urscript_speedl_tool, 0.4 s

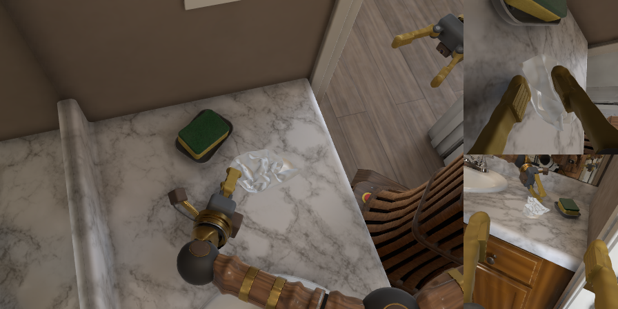R 396 700 538, -83 8 -55, -55 1 84, 100. L 19 804 311, 25 47 85, 29 -87 40, 25. Camera 841, 3 91 42, 100 -3 0

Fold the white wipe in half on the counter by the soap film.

speedl(in_tool([0.000, 0.000, 0.000, 0.00, 0.00, 0.00]), a=5) # right
rq_move(0) # right
speedl(in_tool([-0.002, 0.056, -0.077, 0.26, 0.39, 0.39]), a=5) # left
rq_move(154) # left
